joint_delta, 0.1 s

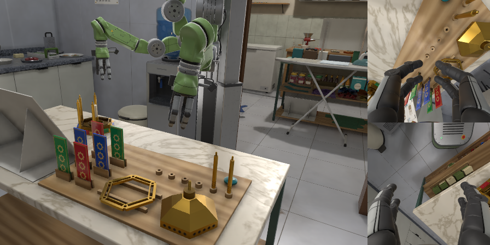R joints 13 -27 90 53 111 159 7, 451 -284 1001, 0 0 -100, 0 100 0, 126, tips 18 -74 147, 18 74 147, -18 74 147, -18 -74 147. L joints 56 2 75 39 130 150 -44, 386 566 1020, 17 -8 -98, 37 93 -1, 24, tips 19 20 146, 18 -20 147, -18 -20 147, -18 20 147. Torso joints 755. Base. Camera 716 1288 1315, -41 -84 -35, -90 43 3

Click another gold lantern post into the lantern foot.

R500500500500499500500500 L553592434454525463461501i500500500m500500500r500500499 B500500500
